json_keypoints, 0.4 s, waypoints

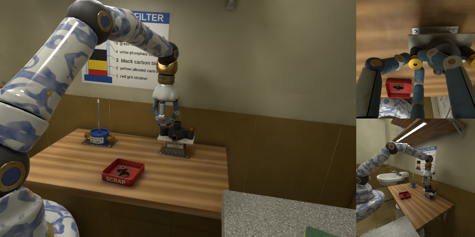R 535 -285 114, -1 0 -100, -69 -72 1, 20, tips 0 -18 146, 18 2 145, -11 15 146. Base. Camera -298 -274 414, 95 -7 -32, -5 -100 7
{"arm": {"points": [536.1, -285.9, 233.8, 548.5, -271.0, 113.7, 520.7, -299.8, 113.9], "thumb": [0.0, -18.1, 146.1], "index": [17.7, 1.9, 145.3], "middle": [-10.8, 14.6, 145.6]}, "base": [0.0, 0.0, 0.000]}

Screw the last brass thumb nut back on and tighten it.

{"arm": {"points": [535.5, -285.9, 234.8, 550.2, -268.9, 114.7, 517.8, -302.2, 115.0], "thumb": [0.0, -21.9, 145.5], "index": [19.3, 4.3, 145.6], "middle": [-14.3, 15.5, 145.7]}, "base": [0.1, 0.0, 0.000]}
